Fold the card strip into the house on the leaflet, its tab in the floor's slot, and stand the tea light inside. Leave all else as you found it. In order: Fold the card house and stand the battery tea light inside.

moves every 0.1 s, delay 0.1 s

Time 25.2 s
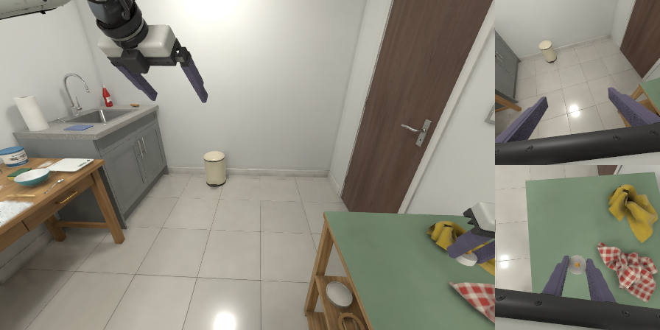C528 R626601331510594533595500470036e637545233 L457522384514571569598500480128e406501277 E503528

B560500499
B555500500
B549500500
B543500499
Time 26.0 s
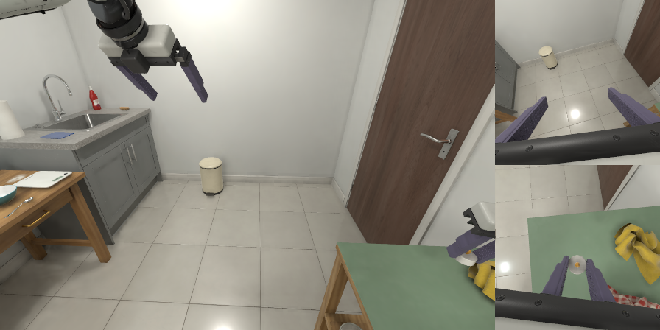C528 R626601331510594533596500470036e637545235 L457522384514571569598500480128e406501279 E503528

B505500499
B501500494
B499500485
B500500474
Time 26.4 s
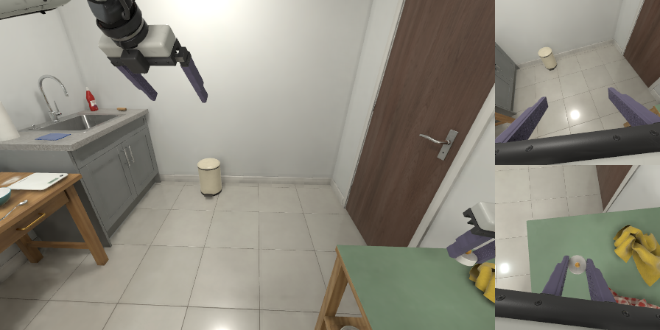C528 R626601331510594533595500470036e637545238 L457522384514571569598500480128e406501280 E503528

R501500500 L502500501 B500500463
B501500453
R501500499 B501500444
R501500499 L501500500 B500500437
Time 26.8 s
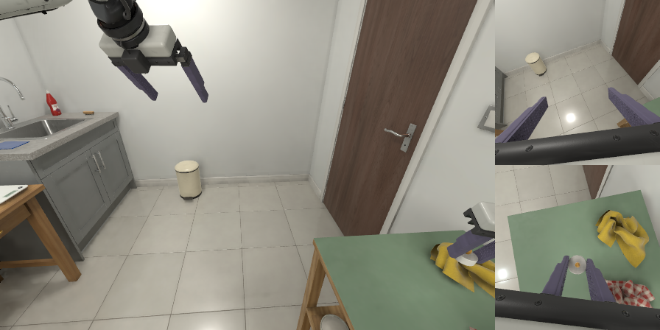C528 R626601331510594533595500470036e637545239 L457522385514571569598500480128e405501279 E503528

B500500431
R501500499 L501499499 B500500427
B500500424
B500500422
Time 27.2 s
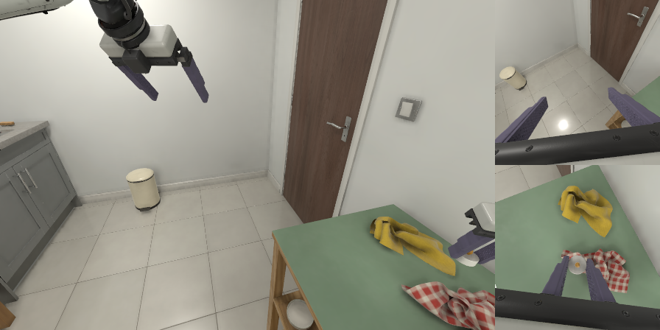C528 R626601331510594533596500470036e637545240 L457522385514571569598500481128e405500278 E503528

B500500423
B500500425
L500500500 B500500428
B500500433
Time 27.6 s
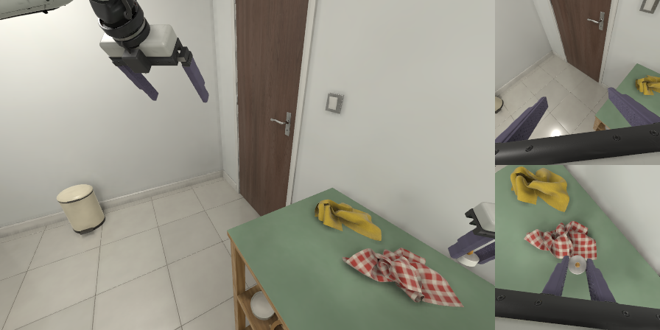C528 R626601331510594533596500470036e637545240 L458522385514571569598500481128e405500278 E503528

B500500440
L499500500 B500500448
R499500500 B500500456
B500500466
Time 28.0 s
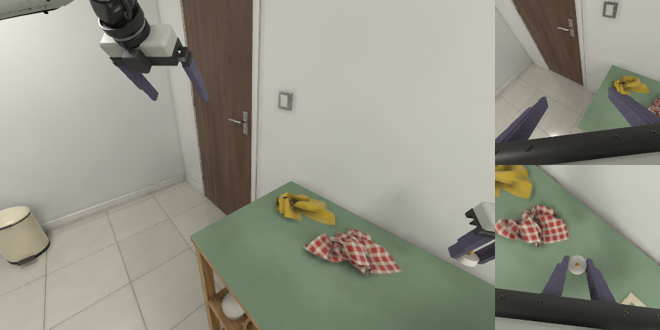C528 R626601331510594533596500470036e637545238 L457522385514571569598500481128e406500279 E503528

R499500501 L499500500 B500500477
L498500500 B500500488
R499500501 L497500499
hold
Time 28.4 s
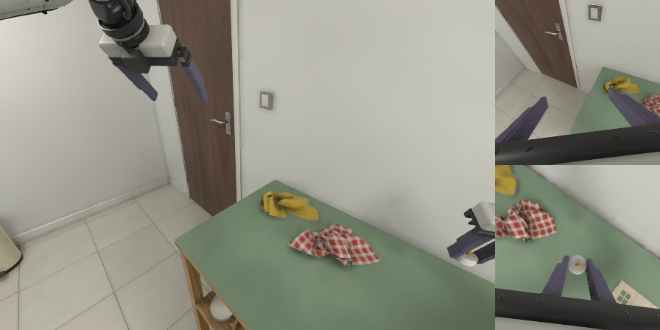C528 R626601331510594533596500470036e637545236 L457522385514571569598500481128e407501281 E503528

hold
hold
hold
E494509
E478532
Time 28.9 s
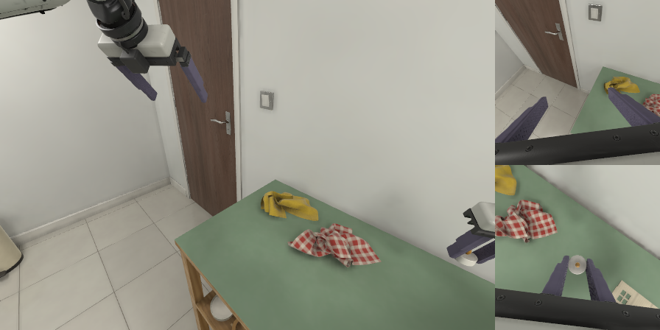C528 R626601331510594533595500470036e637545237 L457522384514571569598500480128e406501281 E503528

E458562
E444582
E443583
E458561
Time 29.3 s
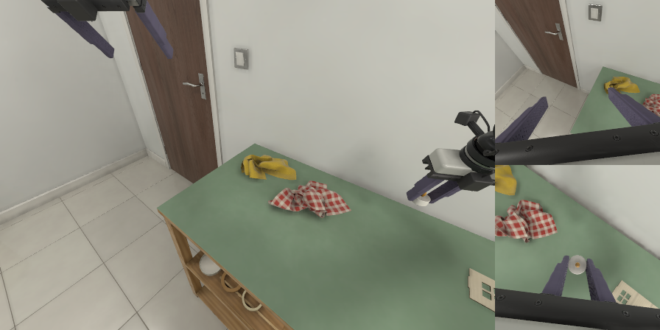C540 R610597350505594534599500484036e635540258 L435517378504571571600500495128e400496268 E494540

hold
hold
hold
hold
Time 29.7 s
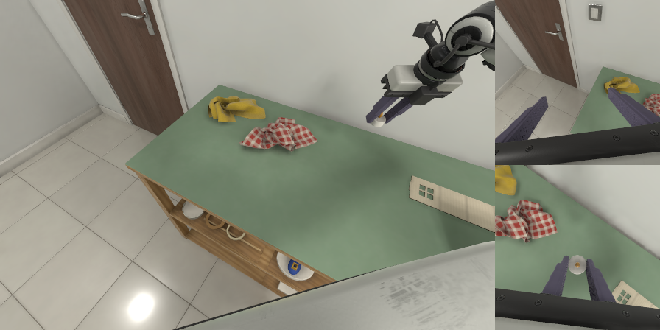C552 R592593367500594534600500499036e629536279 L414513369494571570600500509128e395492256 E486552

hold
hold
R491517489500492500500
R481534478500484500500
R476540473500482500500
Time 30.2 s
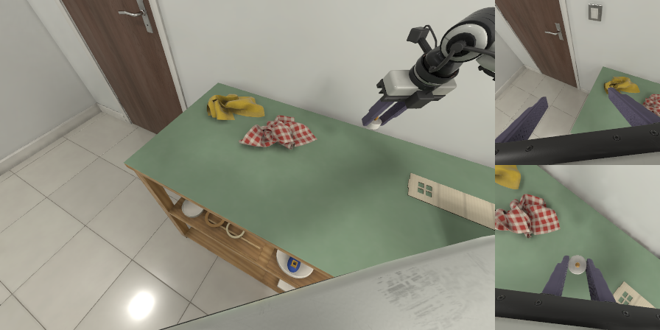C552 R588598364498594534600500507036e630537278 L414513369494571570600500509128e395492255 E486552

R475540472500482500500
R476541473500482501500
R477542474500482501500
R480544477500481500500
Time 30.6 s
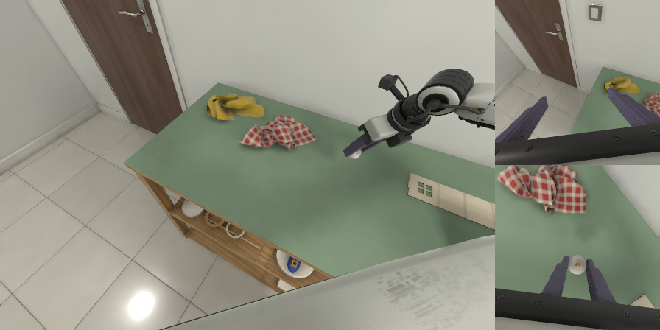C552 R578616352488594532594500534036e632538273 L414513369494571570600500509128e395492255 E486552

R483545481500482500500
R489541487500485501500
R495535494500489500500
R498525498500494500500
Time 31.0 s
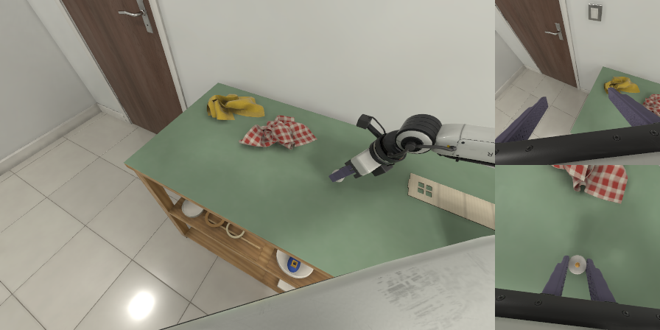C552 R572635344481594529583500556036e632541274 L414513369494571570600500509128e395492255 E486552

R499515499
R500507499
hold
hold
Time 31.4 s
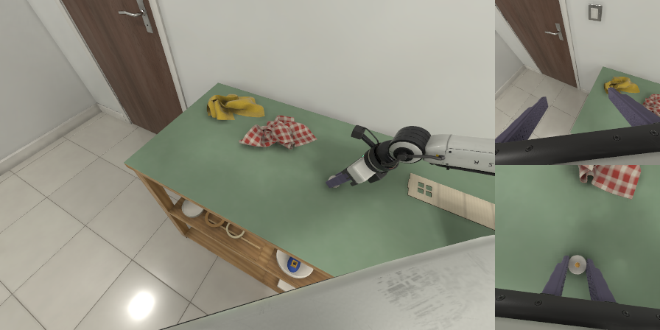C552 R571640344480594528581500559036e631543276 L414513369493571570600500509128e395492255 E486552

hold
R500501500500500500520 L508514497499505495460
R501498500 L517529493498510489460
R503485497 L519535492498512487460
R507470494500500500540 L520534491499512487500
